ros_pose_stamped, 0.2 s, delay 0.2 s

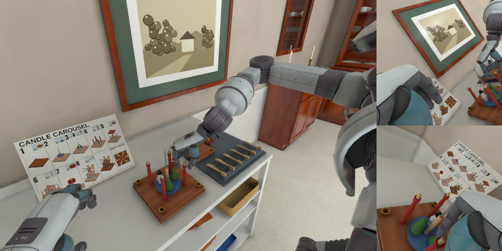R 623 193 154, 4 2 -100, 87 50 5, 11, tips 21 36 153, 23 80 155, 9 55 80. L 559 600 295, 37 -35 -86, -61 60 -51, 62, tips 22 -17 153, 30 -99 154, 6 -99 154. Camera 224 640 664, 56 -68 -47, -77 -63 -2
right_pose: {position: {x: 0.6226, y: 0.1930, z: 0.1537}, orientation: {x: 0.502, y: 0.865, z: 0.021, w: 0.014}}
right_gripper: {position: 0.0112}
right_thumb: {thumb_x: 0.0211, thumb_y: 0.0361, thumb_z: 0.1528}
right_index: {index_x: 0.0232, index_y: 0.0800, index_z: 0.1546}
right_middle: {middle_x: 0.0089, middle_y: 0.0555, middle_z: 0.0798}
left_pose: {position: {x: 0.5594, y: 0.5998, z: 0.2954}, orientation: {x: -0.373, y: 0.889, z: -0.244, w: 0.107}}
left_gripper: {position: 0.0616}
left_thumb: {thumb_x: 0.0215, thumb_y: -0.0171, thumb_z: 0.1533}
left_index: {index_x: 0.0297, index_y: -0.0994, index_z: 0.1545}
left_middle: {middle_x: 0.0060, middle_y: -0.0988, middle_z: 0.1545}

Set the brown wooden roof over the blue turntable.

right_pose: {position: {x: 0.6226, y: 0.1931, z: 0.1538}, orientation: {x: 0.502, y: 0.865, z: 0.021, w: 0.014}}
right_gripper: {position: 0.0181}
right_thumb: {thumb_x: 0.0211, thumb_y: 0.0306, thumb_z: 0.1528}
right_index: {index_x: 0.0226, index_y: 0.0851, index_z: 0.1547}
right_middle: {middle_x: 0.0089, middle_y: 0.0541, middle_z: 0.0911}
left_gripper: {position: 0.0618}
left_thumb: {thumb_x: 0.0217, thumb_y: -0.0170, thumb_z: 0.1533}
left_index: {index_x: 0.0297, index_y: -0.0997, index_z: 0.1548}
left_middle: {middle_x: 0.0060, middle_y: -0.0990, middle_z: 0.1545}
